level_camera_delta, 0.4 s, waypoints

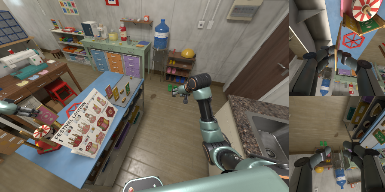R 230 483 470, -7 87 49, -99 -13 8, 26, tips 0 -22 146, 12 21 146, -12 21 147. L -611 472 316, 21 91 37, -94 9 32, 0, tips 0 7 145, 12 -7 146, -12 -7 146. Base. Camera 804, 0 73 69, 100 0 0

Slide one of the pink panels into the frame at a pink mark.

R501501501500500500501t500500500i500500500m500500500 L501500501500500500500t500472482i500525486m500523487 B469511524
